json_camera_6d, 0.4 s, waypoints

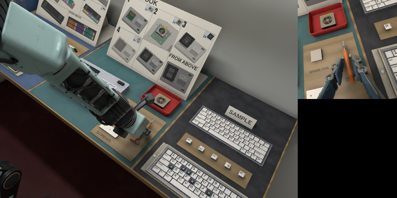R -23 101 864, 22 30 93, 80 49 -35, 25. Base. Camera 739, 9 -68 -73
{"arm": {"position": [-0.023, 0.101, 0.864], "rotation": [0.561, -0.818, 0.126, 0.798, 0.493, -0.347], "gripper": 0.025}, "base": [0.000, 0.000, 0.000]}

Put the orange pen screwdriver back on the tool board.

{"arm": {"position": [-0.022, 0.096, 0.859], "rotation": [0.562, -0.817, 0.126, 0.797, 0.495, -0.347], "gripper": 0.026}, "base": [0.000, 0.000, 0.000]}
